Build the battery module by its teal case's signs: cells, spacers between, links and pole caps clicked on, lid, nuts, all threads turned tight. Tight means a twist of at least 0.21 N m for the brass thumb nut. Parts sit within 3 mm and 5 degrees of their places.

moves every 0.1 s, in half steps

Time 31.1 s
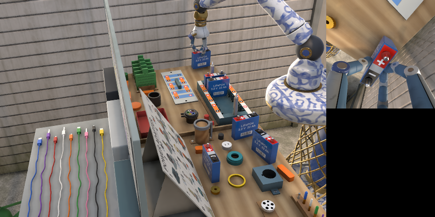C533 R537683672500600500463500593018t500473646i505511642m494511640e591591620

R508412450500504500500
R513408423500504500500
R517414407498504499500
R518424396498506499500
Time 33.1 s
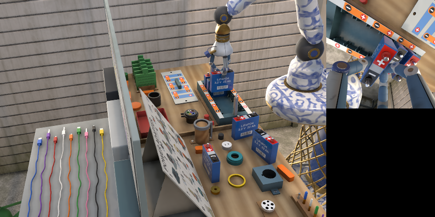C533 R552672584501600498480502598018t500473646i505511642m494511640e620567584

hold
hold
R502498501
R499502502498500499500i483481484m515483487
R499504502498498499500
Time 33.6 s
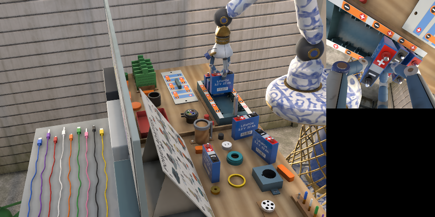C533 R552673584501600497480503598018t500473646i505511642m494511640e619567584

R499506502498498499500
R500506500498498499500
R500506500
R499506502
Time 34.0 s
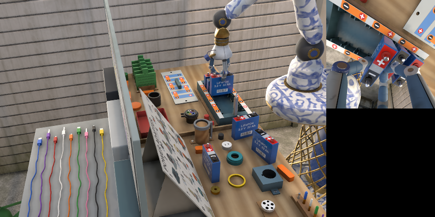C533 R552675584502600496479504598018t500473646i505511642m494511641e617568584

R500506500
R500506500e495502509
R500506500
R501506503
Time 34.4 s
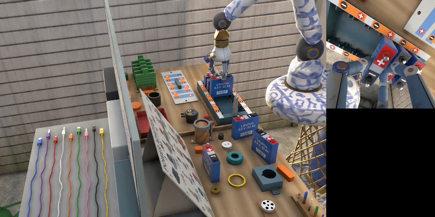C533 R552678584502600496479504598018t500473646i505511642m494511641e616568586

R501506498
R501506498
R502506501
R502506501
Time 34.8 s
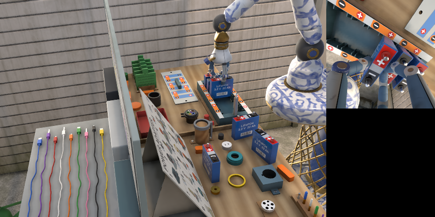C533 R552680584502600496479504598018t500473646i505511642m494511641e615568586

R500506500
R501506498
R501506498502500501500
R501506498
